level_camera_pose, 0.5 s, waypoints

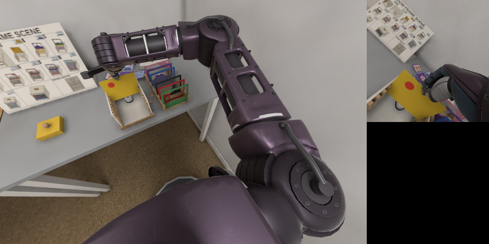R -267 322 408, -13 98 17, -52 -21 83, 0, tips 13 36 103, 20 45 105, 5 44 105, -8 35 47, -19 35 42. Base. Camera 500, 0 85 52, 100 0 0
R433580352487598517448479583000t500500500i500500500m500500500r500500500l500500500 B500500500

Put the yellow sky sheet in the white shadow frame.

R433594352489598518447479582000t506535475i495480489m498481486
